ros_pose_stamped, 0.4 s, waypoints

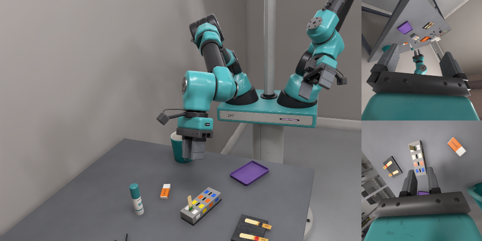R 866 -69 149, 45 1 -89, -39 -90 -20, 26. L 501 222 213, 78 -17 -60, 58 56 59, 94. Camera 1494 228 587, -80 -41 -43, -40 91 -12
right_pose: {position: {x: 0.8657, y: -0.0694, z: 0.1489}, orientation: {x: -0.948, y: 0.216, z: -0.227, w: 0.055}}
right_gripper: {position: 0.0256}
left_pose: {position: {x: 0.5011, y: 0.2222, z: 0.2130}, orientation: {x: 0.448, y: 0.773, z: 0.136, w: 0.428}}
left_gripper: {position: 0.0940}

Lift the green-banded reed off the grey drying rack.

right_pose: {position: {x: 0.8971, y: -0.0321, z: 0.1104}, orientation: {x: -0.949, y: 0.170, z: -0.263, w: -0.039}}
left_pose: {position: {x: 0.5014, y: 0.2224, z: 0.2132}, orientation: {x: 0.448, y: 0.773, z: 0.135, w: 0.428}}
